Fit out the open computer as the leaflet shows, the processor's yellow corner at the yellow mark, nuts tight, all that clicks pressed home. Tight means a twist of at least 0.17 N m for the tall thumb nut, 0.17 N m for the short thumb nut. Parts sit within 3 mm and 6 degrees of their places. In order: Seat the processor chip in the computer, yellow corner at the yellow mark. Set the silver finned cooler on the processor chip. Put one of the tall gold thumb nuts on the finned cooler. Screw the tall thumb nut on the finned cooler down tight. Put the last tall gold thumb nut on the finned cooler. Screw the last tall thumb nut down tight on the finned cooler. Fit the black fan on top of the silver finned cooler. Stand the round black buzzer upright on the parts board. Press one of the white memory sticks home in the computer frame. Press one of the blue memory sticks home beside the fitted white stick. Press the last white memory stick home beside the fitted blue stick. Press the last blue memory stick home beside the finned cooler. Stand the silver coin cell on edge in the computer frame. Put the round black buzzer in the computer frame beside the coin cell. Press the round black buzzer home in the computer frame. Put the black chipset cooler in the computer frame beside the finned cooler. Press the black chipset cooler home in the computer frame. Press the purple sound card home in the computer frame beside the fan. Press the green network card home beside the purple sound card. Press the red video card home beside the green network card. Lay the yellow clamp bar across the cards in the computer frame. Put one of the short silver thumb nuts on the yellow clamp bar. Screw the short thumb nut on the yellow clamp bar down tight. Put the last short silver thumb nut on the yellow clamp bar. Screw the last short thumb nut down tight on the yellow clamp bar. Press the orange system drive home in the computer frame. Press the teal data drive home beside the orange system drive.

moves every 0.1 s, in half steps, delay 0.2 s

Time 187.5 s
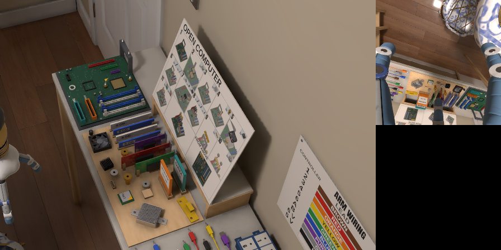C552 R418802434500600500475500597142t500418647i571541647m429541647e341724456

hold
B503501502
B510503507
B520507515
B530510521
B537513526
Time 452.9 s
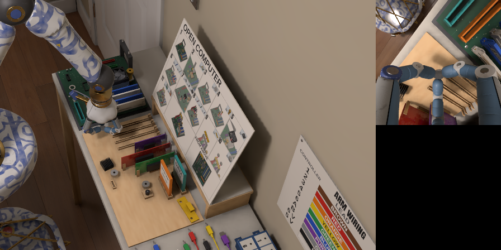C552 R458867533496599511578497562014t500486632i514507633m486507633e415737517

R461496562517488504500
R461496562517488504500
R461498562517490504500
R461498562518490506500
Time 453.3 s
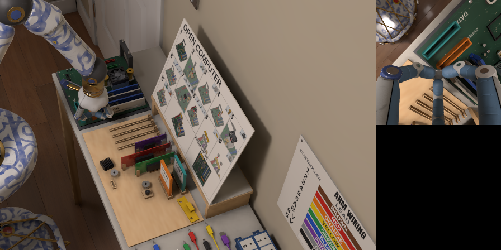C552 R449866547491597521573492568014t500486632i514507633m487507633e414737516

R461498562518490506500
R461498562517490504500
R461498562517490504500e505506509
R461496562518490503500
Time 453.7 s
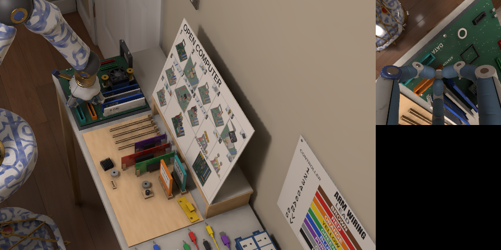C552 R441866561485594532568486572014t500486632i514507633m487507633e415738516

R461498562518490503500
R463506561517490501500
R466512556515490503500
R477522538511494501500
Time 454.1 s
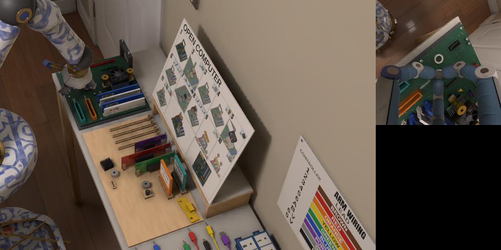C552 R432866575481589542563479575014t500486632i514507633m487507633e417740518

R490526519
R497522505503500500500
R500512500
R502506499
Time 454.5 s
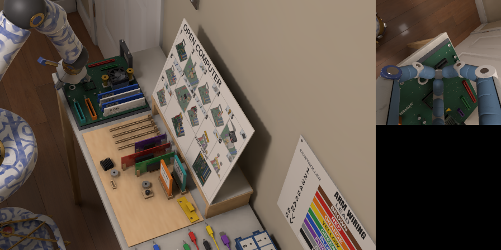C552 R428870582479586546560474575014t500486632i514507633m487507633e423744520

R500502500
hold
hold
hold
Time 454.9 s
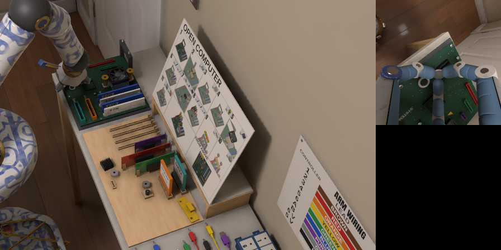C552 R428871582479586547561474575014t500486632i514507633m487507633e424745520

R503504500501500502500
R503508500
R502508499
R500506500
R500506500
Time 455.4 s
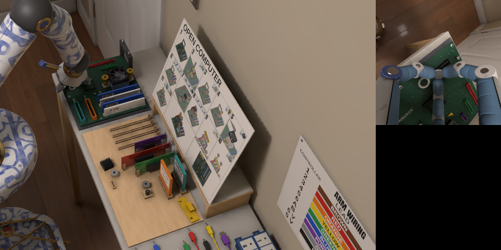C552 R428873582478585547561474575014t500486632i514507633m487507633e426746520

Ri495497497m506497495
R500504500
Ri496498498m504497497
Rt500501499i498500499m501499499
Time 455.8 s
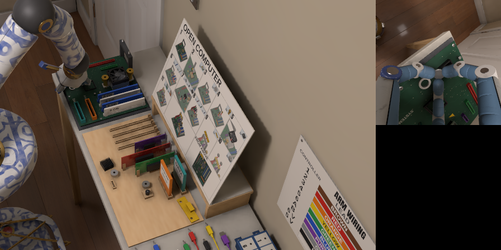C552 R428873582479586547561474575014t500485633i514507633m488507633e426746520

Rt500499500i500501500m499500501
Ri501501500m498501501
Rt500498500i502502500m497501501
Rt500498500
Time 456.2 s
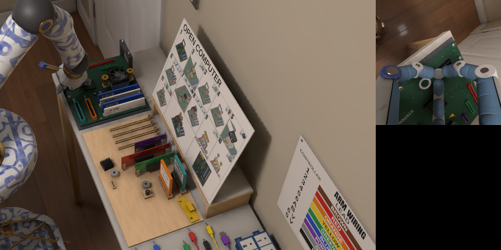C552 R428873582479586547561474575014t500485633i515507634m488507632e426746520

Rm496502501
hold
Rt500498500i502501500m494503502
Rt500498500m493503502
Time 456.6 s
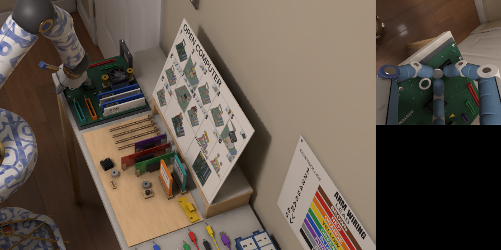C552 R428873582479586547561474575018t500483633i517509634m488508632e426746520

Rm492504503
Rm492504503
Rm491504503
hold
Rm491504504
Rm491504504
Rm491504504
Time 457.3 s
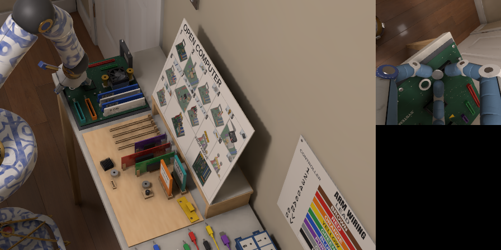C552 R428873582479586547561474575023t500481633i518509634m485510632e426746520

Rm491504504
R503498497m491503504
R503490495
R503482492
R502474490500498500500i500500499m501499499
